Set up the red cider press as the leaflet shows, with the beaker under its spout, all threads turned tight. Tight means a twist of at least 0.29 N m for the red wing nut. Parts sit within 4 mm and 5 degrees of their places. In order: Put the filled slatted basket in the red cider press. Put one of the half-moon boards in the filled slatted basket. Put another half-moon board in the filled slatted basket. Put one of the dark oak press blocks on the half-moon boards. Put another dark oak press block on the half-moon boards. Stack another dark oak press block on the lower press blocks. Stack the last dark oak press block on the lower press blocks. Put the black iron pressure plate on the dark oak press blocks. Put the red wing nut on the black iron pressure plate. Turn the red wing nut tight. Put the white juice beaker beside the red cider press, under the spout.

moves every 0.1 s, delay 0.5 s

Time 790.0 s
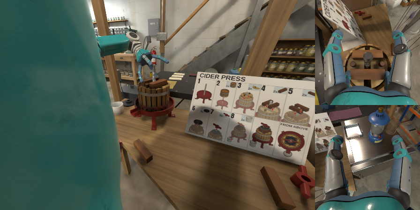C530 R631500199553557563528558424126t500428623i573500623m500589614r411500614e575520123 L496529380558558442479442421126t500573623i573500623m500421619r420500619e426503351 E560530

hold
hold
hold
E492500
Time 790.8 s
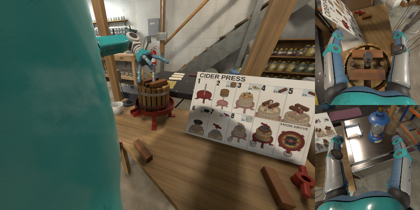C530 R631500199553557563528558424126t500428623i573500623m500589614r411500614e575520123 L496529380558558442479442421126t500573623i573500623m500411614r411500614e426503351 E560530

E428500
hold
hold
hold
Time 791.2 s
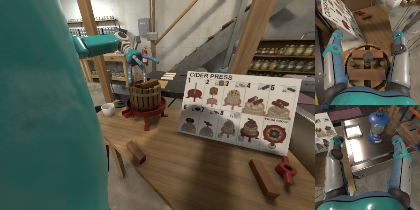C530 R634500228538557573544558431126t500428623i573500623m500589614r411500614e596520142 L463529376569558456496442419126t500573623i573500623m500411614r411500614e401503332 E548530

hold
hold
hold
hold
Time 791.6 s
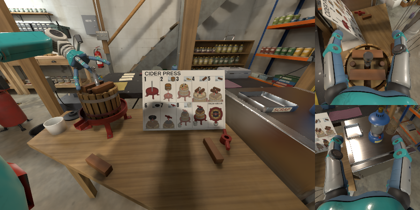C530 R630500261519557580559558444126t500428623i573500623m500589614r411500614e614520168 L428529363577558474516442420126t500573623i573500623m500411614r411500614e379503306 E533530

L500489500
L501478499
L504468498
L511465495
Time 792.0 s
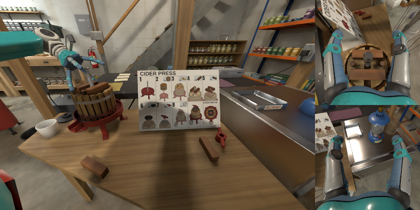C530 R630500262519557580560558445126t500428623i573500623m500589614r411500614e614520169 L427529363578558474517442420126t500573623i573500623m500411614r411500614e378503305 E533530

L527476490500498500500
L542492486500496500500
L548499484500495500500
L549501483500495500500
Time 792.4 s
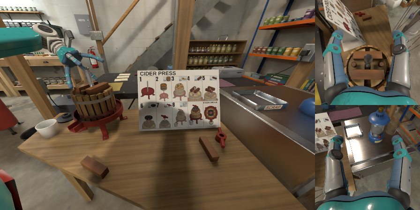C530 R630500262519557580560558445126t500428623i573500623m500589614r411500614e614520169 L428523363578558474517442420126t500573623i573500623m500411614r411500614e377500306 E533530

L549502483500495499500e503508499
L550502483500495499500
L549502483501495500500
L549502484501495500500
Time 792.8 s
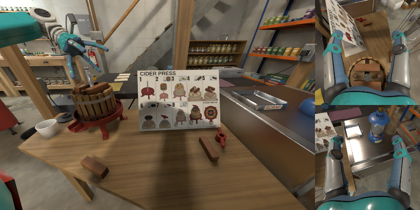C530 R630500262519557580560558445126t500428623i573500623m500589614r411500614e614520169 L444515358579558478521442421126t500573623i573500623m500411614r411500614e377501304 E533530

L549504484500495500500
L549506484500495500500
L548510484501495500500
L547513484501495500500
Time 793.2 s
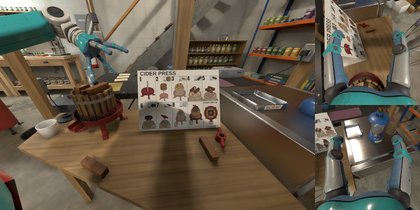C530 R630500262519557580560558445126t500428623i573500623m500589614r411500614e614520169 L464516351580557483525442423126t500573623i573500623m500411614r411500614e379504305 E533530

L546516485500495500500
L545519486500495499500
L543523486500495499500
L542525486501495500500
